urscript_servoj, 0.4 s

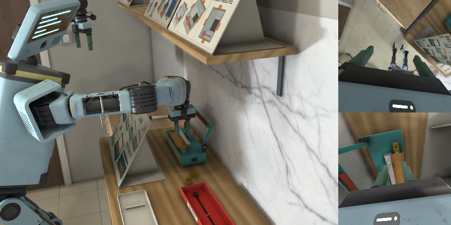R joints 124 52 -112 82 -81 78 -40, 559 -387 122, 0 1 -100, -92 39 0, 36. L joints 148 35 -85 87 -61 115 -120, 451 192 455, 0 0 -100, 0 -100 0, 110. Torso joints 439. Base. Camera -401 -1426 799, 60 70 -38, 74 -67 -5
servoj([2.1684, 0.9145, -1.9518, 1.4270, -1.4143, 1.3626, -0.6939]) # right
rq_move(171) # right
servoj([2.5761, 0.6026, -1.4870, 1.5135, -1.0580, 1.9992, -2.0948]) # left
rq_move(0) # left
set_torso([0.439])
set_base([0.000, 0.000, 0.0000])

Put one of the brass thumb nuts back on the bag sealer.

servoj([2.2500, 1.1767, -2.0143, 1.5836, -1.4612, 1.3782, -0.8676]) # right
servoj([2.5776, 0.6022, -1.4867, 1.5130, -1.0579, 2.0003, -2.0946]) # left
